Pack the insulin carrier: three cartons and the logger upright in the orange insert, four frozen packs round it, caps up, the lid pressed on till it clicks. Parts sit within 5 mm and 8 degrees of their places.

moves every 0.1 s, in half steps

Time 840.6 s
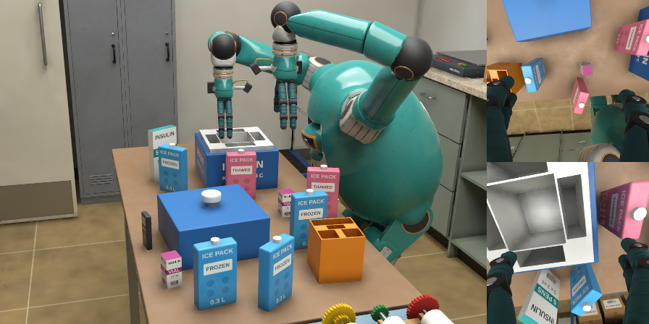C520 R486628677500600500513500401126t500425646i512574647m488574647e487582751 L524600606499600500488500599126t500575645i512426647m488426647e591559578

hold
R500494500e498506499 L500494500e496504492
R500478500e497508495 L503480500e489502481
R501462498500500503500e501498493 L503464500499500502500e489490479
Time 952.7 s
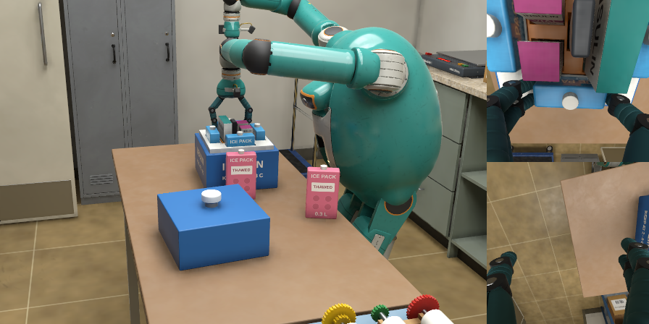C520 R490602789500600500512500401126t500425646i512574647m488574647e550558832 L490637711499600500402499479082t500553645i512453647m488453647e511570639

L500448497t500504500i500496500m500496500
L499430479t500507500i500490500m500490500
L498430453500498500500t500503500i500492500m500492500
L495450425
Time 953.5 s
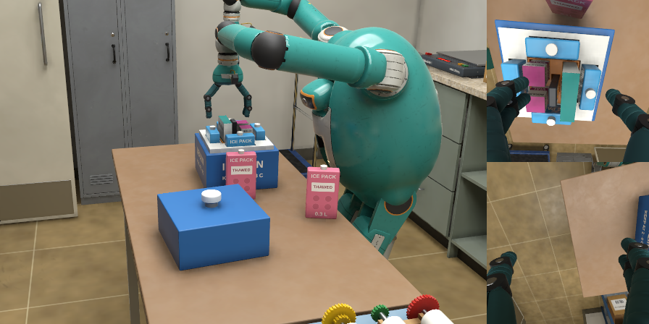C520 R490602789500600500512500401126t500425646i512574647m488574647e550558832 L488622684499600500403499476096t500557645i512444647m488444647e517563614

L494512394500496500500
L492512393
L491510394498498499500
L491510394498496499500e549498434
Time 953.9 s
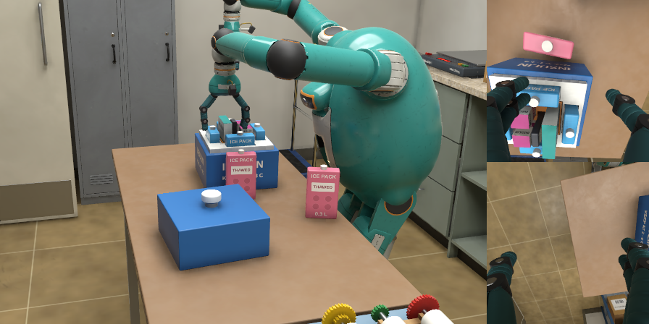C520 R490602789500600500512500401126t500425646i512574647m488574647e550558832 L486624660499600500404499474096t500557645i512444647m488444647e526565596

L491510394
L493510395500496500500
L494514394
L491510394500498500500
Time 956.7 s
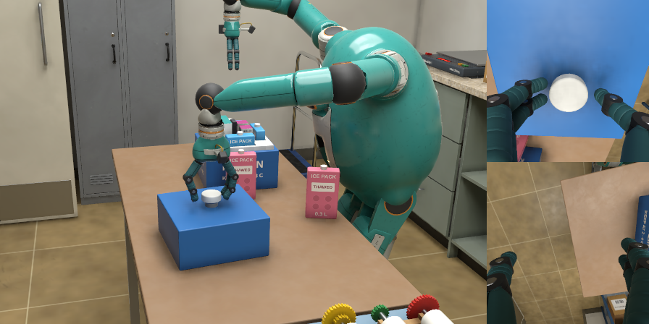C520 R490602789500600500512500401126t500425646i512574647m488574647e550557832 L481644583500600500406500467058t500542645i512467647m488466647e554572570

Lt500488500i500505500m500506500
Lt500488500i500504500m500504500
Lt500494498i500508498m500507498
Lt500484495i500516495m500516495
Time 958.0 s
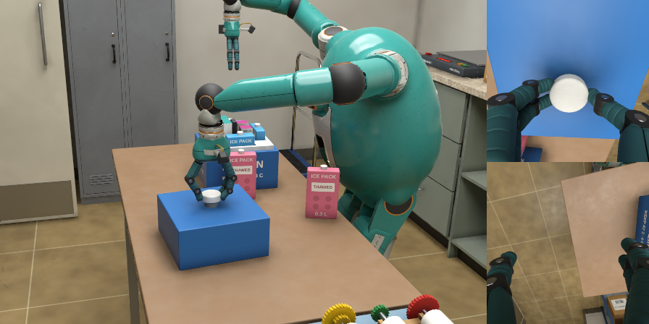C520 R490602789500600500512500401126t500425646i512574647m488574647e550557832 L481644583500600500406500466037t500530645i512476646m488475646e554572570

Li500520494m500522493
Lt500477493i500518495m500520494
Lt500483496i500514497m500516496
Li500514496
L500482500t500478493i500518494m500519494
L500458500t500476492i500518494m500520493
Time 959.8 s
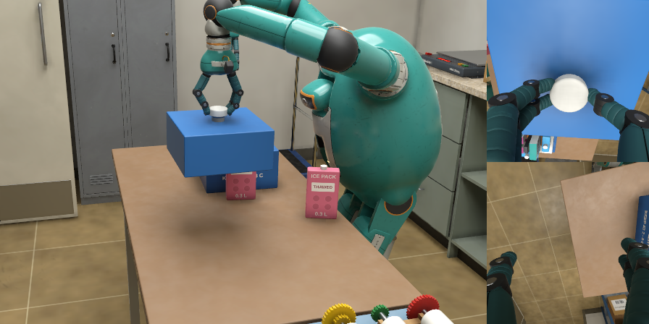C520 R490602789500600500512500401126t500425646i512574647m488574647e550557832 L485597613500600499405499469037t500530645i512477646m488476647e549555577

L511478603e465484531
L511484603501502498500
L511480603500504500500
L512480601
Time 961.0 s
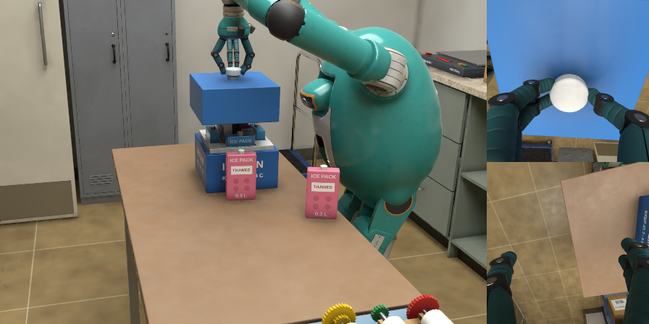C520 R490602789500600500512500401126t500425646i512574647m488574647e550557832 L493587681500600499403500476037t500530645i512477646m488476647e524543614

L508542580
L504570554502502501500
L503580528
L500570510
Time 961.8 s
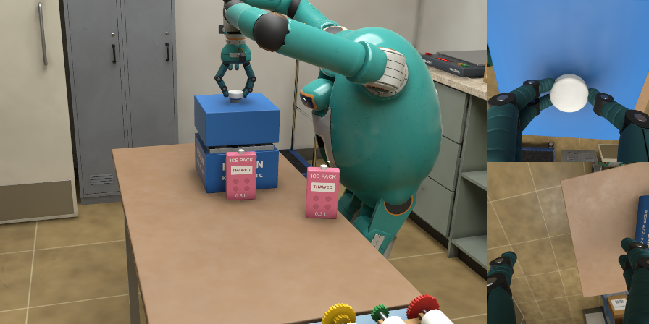C520 R490602789500600500512500401126t500425646i512574647m488574647e550557832 L494607694500600500403500477037t500530645i512477646m488476647e518552623

L500498500
hold
hold
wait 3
L503498500
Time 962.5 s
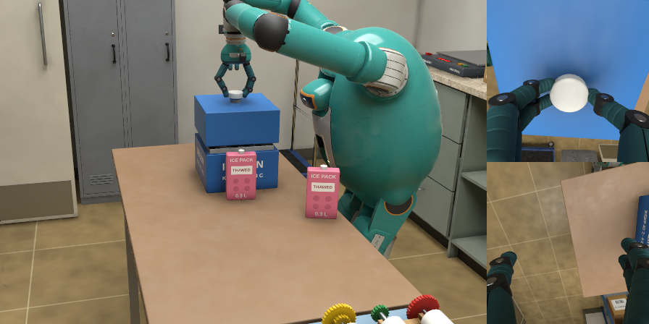C520 R490602789500600500512500401126t500425646i512574647m488574647e550557832 L494608694500600500403500477037t500530645i512477646m488476647e518552623

hold
hold
hold
L500500500
L499504502
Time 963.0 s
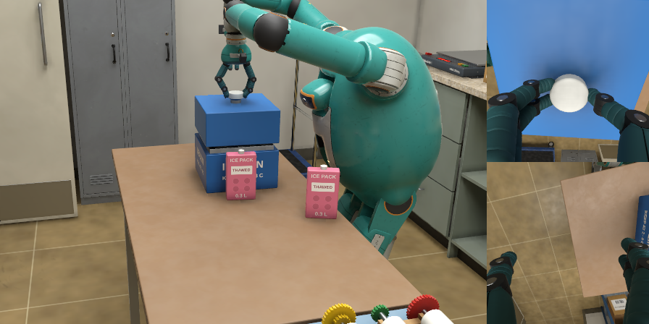C520 R490602789500600500512500401126t500425646i512574647m488574647e550557832 L495608694500600500403500477037t500530645i512477646m488476647e518552622

L499508502
L498508499
L498508499
L500508500
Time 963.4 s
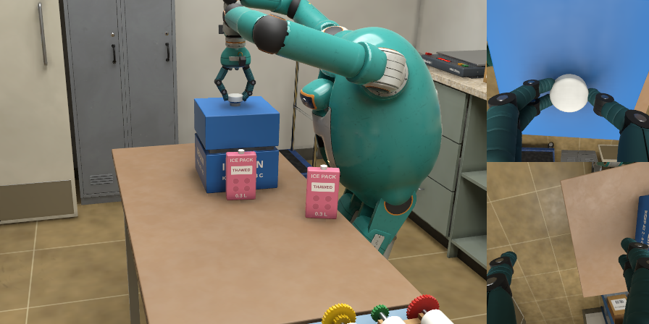C520 R490602789500600500512500401126t500425646i512574647m488574647e550557832 L494610694501600500403500477037t500530645i512477646m488476647e517554622

L502510501
L500510500
L500508500
L501508498
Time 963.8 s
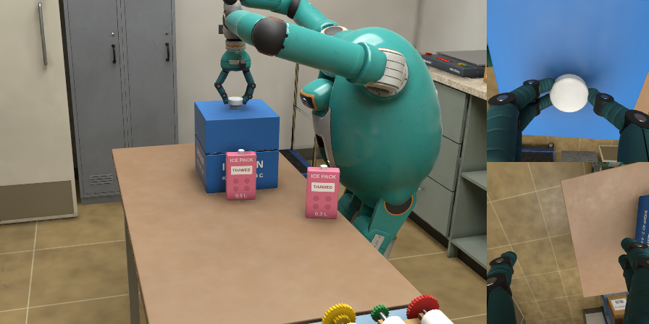C520 R490602789500600500512500401126t500425646i512574647m488574647e550557832 L494613694501600500403500478037t500530645i512477646m488476647e517555622

L500508500
L500510500
L500516500
L500520500
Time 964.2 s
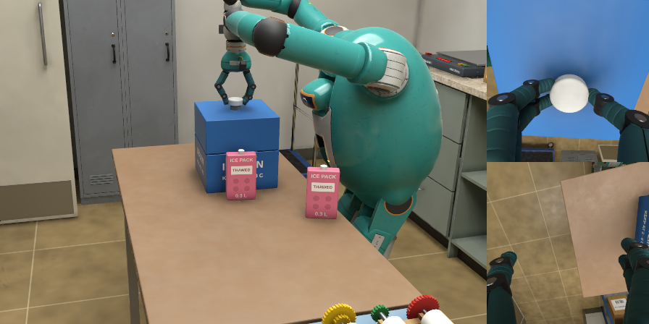C520 R490602789500600500512500401126t500425646i512574647m488574647e550557832 L494613694500600500403500477037t500531645i512477646m488476646e517555622

L500524500
L500526500
L499526502501500498500
hold
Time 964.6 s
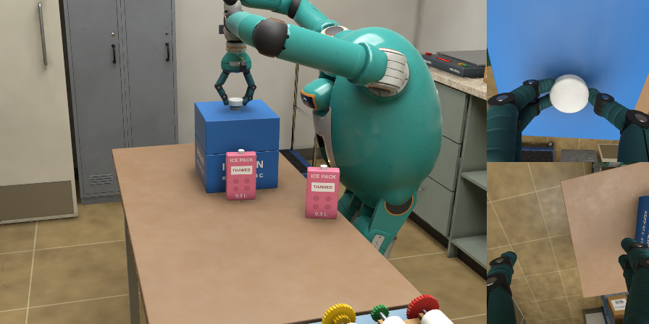C520 R490602789500600500512500401126t500425646i512574647m488574647e549557832 L494614694500600501403500477037t500531644i512477646m488476646e517556622

hold
L499526502t500479494i500517495m500518495
L499524502t500496500i500503500m500503500
Lt500501500i500499500m500499500
L499520502t500502500i500498500m500498500
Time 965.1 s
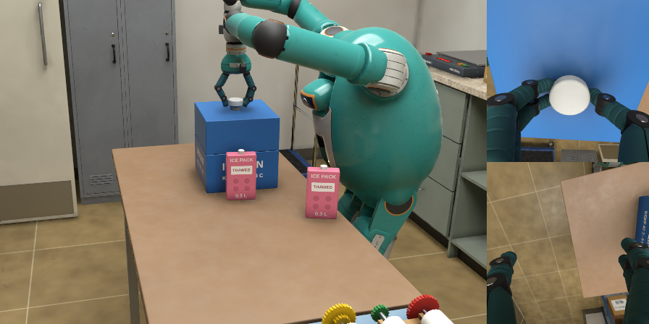C520 R490602789500600500512500401126t500425646i512574647m488574647e549558832 L494616694501600501403501477041t500533645i512474646m488474646e517556622

L500494500t500503500i500497500m500497500
L503460500t500505500i500492500m500492500
L509434495t500516501i500481500m500481500
L521424489t500522501i500475500m500475500
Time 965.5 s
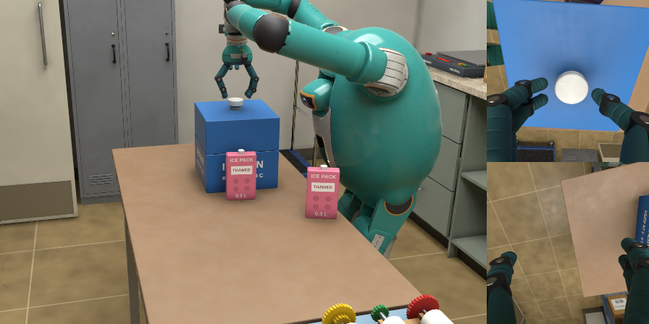C520 R490602789499600500512500401126t500425646i512574647m488574647e550557832 L496606693500600501403500477062t500542645i512463647m488463647e518553621

L536426480t500523500i500474500m500475500
L548436474t500513500i500483500
L548452474
L540466478
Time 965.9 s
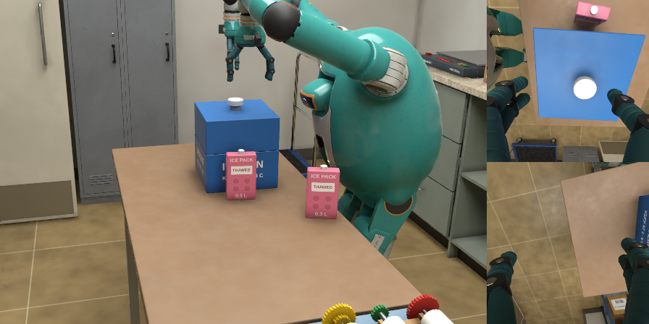C520 R490602789499600500512500401126t500425646i512574647m488574647e550557832 L505593688500600501403500477099t500560646i512442647m488443647e523545616

L524484486498500499500
hold
hold
hold
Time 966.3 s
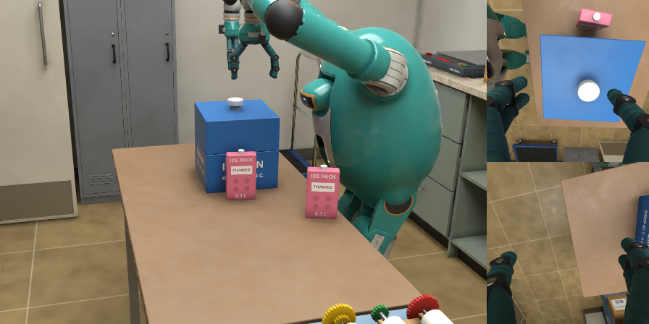C520 R490602789500600500512500401126t500425646i512574647m488574647e550557832 L507592687500600500403500477100t500560646i512442647m488442647e524544614

hold
hold
hold
hold
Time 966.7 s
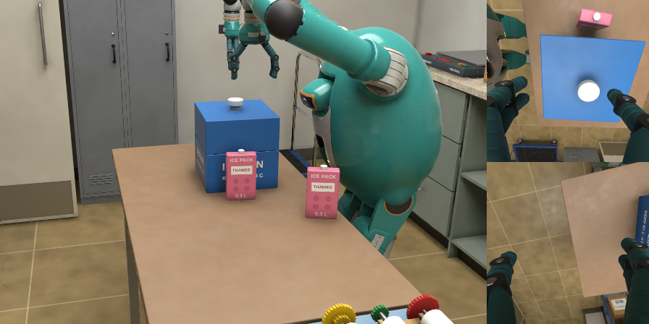C520 R490602789499600500512500401126t500425646i512574647m488574647e550557832 L507592687500600500403500477100t500560646i512442647m488442647e524544614

hold
hold
hold
hold
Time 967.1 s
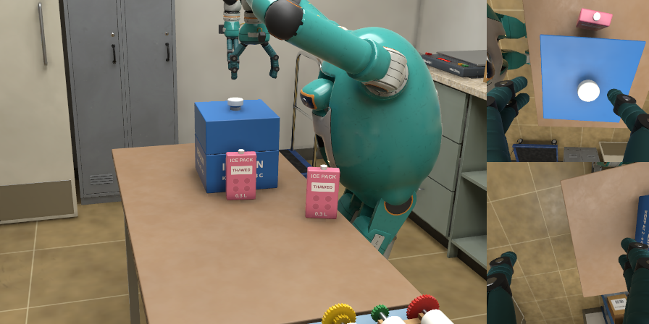C520 R490602789499600500512500401126t500425646i512574647m488574647e550557832 L507592687500600500403501477100t500560646i512442647m488442647e524544614

done
